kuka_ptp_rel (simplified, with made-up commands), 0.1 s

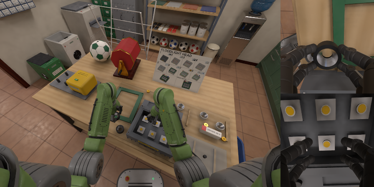R joints -15 -29 70 72 119 150 68, 418 -105 118, -1 1 -100, 41 91 0, 51, tips 19 -34 146, 18 33 146, -18 34 146, -18 -33 146. L joints -6 -28 78 58 127 138 -71, 456 163 117, 1 1 -100, 91 -41 1, 36, tips 19 26 146, 18 -26 146, -18 -26 146, -18 27 146. Torso joints 809. Base. Head 0 52. Camera 107 0 789, 62 0 -78, 0 -100 0

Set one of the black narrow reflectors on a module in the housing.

R: PTP_REL {A1 1.75, A2 4.86, A3 -1.72, A4 -3.47, A5 0.43, A6 -1.00, A7 -1.05}
R: GRIP(52.3)
L: PTP_REL {A1 -3.47, A2 1.24, A3 0.18, A4 -0.63, A5 -1.20, A6 1.56, A7 2.28}
L: GRIP(20.8)
L: SET_index({index_x 0.0, index_y 1.0, index_z 0.0})
L: SET_ring({ring_x 0.0, ring_y -1.1, ring_z -0.1})
